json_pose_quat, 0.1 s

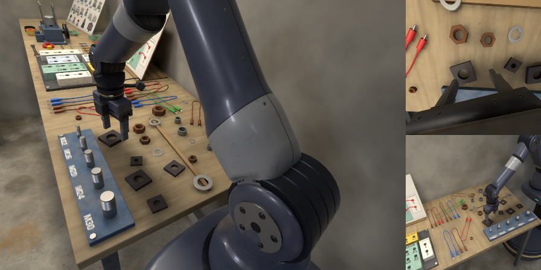R 569 22 54, 1 0 -100, -97 -24 -1, 73. Base. Camera 14 225 483, 55 -59 -59, -65 -75 15
{"arm": {"position": [0.569, 0.022, 0.054], "rotation": [0.002, -0.788, 0.615, -0.005], "gripper": 0.073}, "base": [0.000, 0.000, 0.000]}

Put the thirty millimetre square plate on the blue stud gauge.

{"arm": {"position": [0.593, 0.025, 0.042], "rotation": [0.002, -0.794, 0.608, -0.004]}}
